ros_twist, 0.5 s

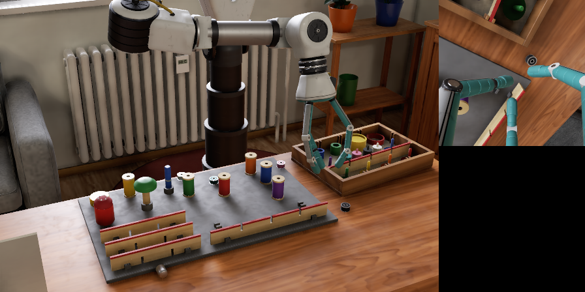R 597 -107 931, 31 -3 -95, 95 -7 31, 31, tips 0 -4 199, 27 16 199, -27 16 200. Base. Camera 1405 -830 1534, -77 44 -46, 50 87 -1

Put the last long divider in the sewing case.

twist: {linear: {x: 0.051, y: -0.232, z: -0.005}, angular: {x: 0.01, y: 0.01, z: -0.06}}
gripper: {position: 0.032}
thumb: {thumb_x: 0.000, thumb_y: 0.000, thumb_z: 0.000}
index: {index_x: 0.000, index_y: 0.000, index_z: 0.000}
middle: {middle_x: 0.000, middle_y: 0.000, middle_z: 0.000}
cmd_vel: {linear: {x: 0.000, y: 0.000}, angular: {z: 0.000}}
